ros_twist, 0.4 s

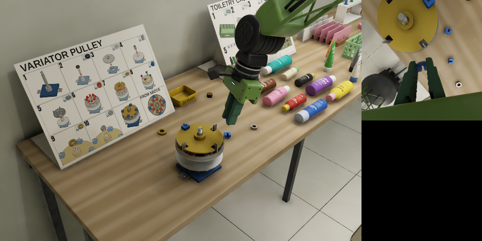R 879 -63 928, 14 21 -97, 83 -55 0, 18. Base. Camera 486 640 1495, 50 -64 -58, -79 -62 0

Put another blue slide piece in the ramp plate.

twist: {linear: {x: 0.061, y: 0.058, z: 0.025}, angular: {x: 0.00, y: 0.01, z: 0.90}}
gripper: {position: 0.009}
cmd_vel: {linear: {x: 0.000, y: 0.000}, angular: {z: 0.000}}
